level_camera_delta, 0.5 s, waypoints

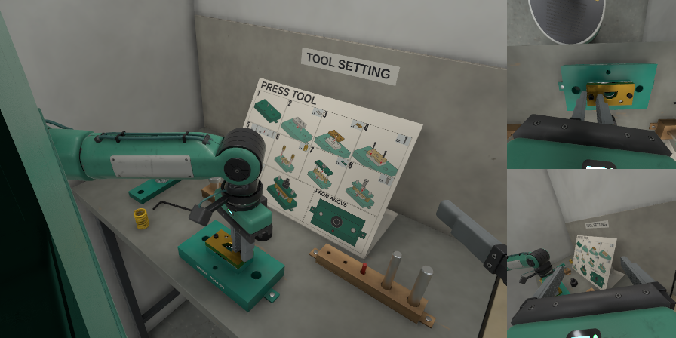R 268 240 274, -20 7 98, 98 5 19, 110. L -21 480 431, -1 100 -2, -60 1 80, 19. Base. Camera 555, 0 56 83, 100 0 0

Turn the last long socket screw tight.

R500500500500500500500 L499501499501391502481 B500500500
